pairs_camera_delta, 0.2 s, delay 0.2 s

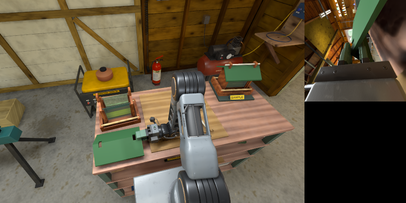R -70 180 717, -98 18 -12, 3 67 75, 21. Base. Head -12 48. Camera 1600, 0 -67 -74

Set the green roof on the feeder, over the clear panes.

position x=+0 y=-5 z=-6 rotation rx=-0.3 ry=-1.1 rz=+1.0 grip=-21 | base forward=+0 left=+0 turn_left=+0.0
